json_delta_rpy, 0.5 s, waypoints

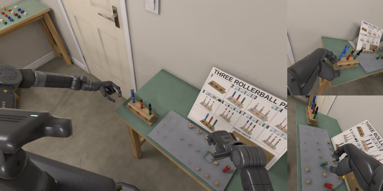R 369 -417 120, 1 1 -100, 92 38 1, 30, tips 15 24 125, 24 69 125, 6 69 125, -10 40 66, -21 39 60. L 535 90 82, -34 -75 -57, -91 42 -1, 29, tips 15 -25 125, 24 -69 126, 6 -69 126, -10 -40 66, -21 -39 59. Base. Camera 17 -259 868, 57 21 -79, 29 -96 -5

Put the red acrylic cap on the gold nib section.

{"right": {"position": {"x": -36.7, "y": -77.1, "z": -45.4}, "rotation": {"roll": -0.3, "pitch": 0.6, "yaw": 0.5}, "thumb": {"thumb_x": 0.2, "thumb_y": -0.5, "thumb_z": 0.0}, "index": {"index_x": 0.0, "index_y": -0.2, "index_z": 0.0}, "middle": {"middle_x": 0.0, "middle_y": 0.1, "middle_z": 0.0}, "ring": {"ring_x": 0.0, "ring_y": 0.0, "ring_z": -0.2}, "little": {"little_x": 0.3, "little_y": -0.1, "little_z": -0.7}}, "left": {"position": {"x": -0.3, "y": 0.0, "z": -0.1}, "thumb": {"thumb_x": 0.2, "thumb_y": 0.0, "thumb_z": 0.0}, "index": {"index_x": -0.4, "index_y": 0.4, "index_z": 0.0}, "middle": {"middle_x": 0.0, "middle_y": 0.1, "middle_z": 0.0}, "ring": {"ring_x": -0.1, "ring_y": -0.4, "ring_z": -0.1}, "little": {"little_x": -0.1, "little_y": -0.5, "little_z": -0.3}}, "base": {"forward": -0.1, "left": -0.1, "turn_left": 0.0}}
